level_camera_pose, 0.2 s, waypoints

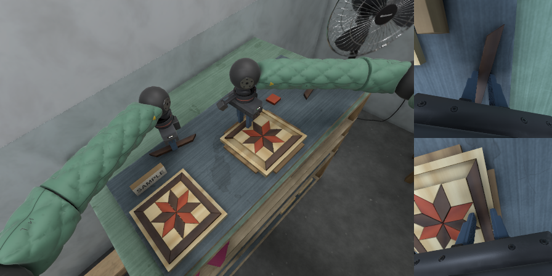R 57 615 531, 0 100 0, -66 0 75, 28. L -206 629 466, 0 100 0, -41 0 91, 20. Camera 668, -10 79 60, 99 13 0
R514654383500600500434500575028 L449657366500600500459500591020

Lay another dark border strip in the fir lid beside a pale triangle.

R515649384501600500433500574037 L450652367500600500462500593011
